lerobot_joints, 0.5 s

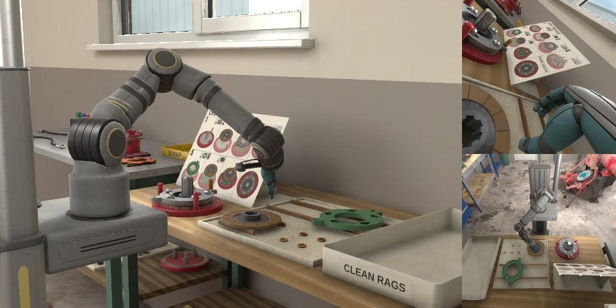R joints -23 51 -56 107 -71 -75 47, 541 -42 100, 27 12 -95, 65 70 28, 42, tips 12 12 104, 20 67 105, 6 67 105. Torso joints 570. Base. Camera -529 -1175 460, 63 76 -17, 77 -64 0
{"j1.pos": -23.3, "j2.pos": 51.0, "j3.pos": -55.7, "j4.pos": 106.6, "j5.pos": -71.3, "j6.pos": -74.9, "j7.pos": 46.9, "grip.pos": 52, "thumb_x.pos": 12.4, "thumb_y.pos": 12.1, "thumb_z.pos": 104.3, "index_x.pos": 20.2, "index_y.pos": 66.9, "index_z.pos": 105.3, "middle_x.pos": 5.7, "middle_y.pos": 66.9, "middle_z.pos": 105.2, "t1.pos": 569.9, "forward.pos": 0.0, "left.pos": 0.0, "turn_left.pos": 0.0}

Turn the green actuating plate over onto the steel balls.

{"j1.pos": -16.4, "j2.pos": 54.2, "j3.pos": -53.7, "j4.pos": 106.1, "j5.pos": -56.4, "j6.pos": -67.9, "j7.pos": 51.7, "grip.pos": 58, "thumb_x.pos": 12.5, "thumb_y.pos": 10.4, "thumb_z.pos": 104.3, "index_x.pos": 20.2, "index_y.pos": 69.6, "index_z.pos": 105.3, "middle_x.pos": 5.8, "middle_y.pos": 69.1, "middle_z.pos": 105.2, "t1.pos": 570.2, "forward.pos": 0.1, "left.pos": 0.0, "turn_left.pos": 0.0}
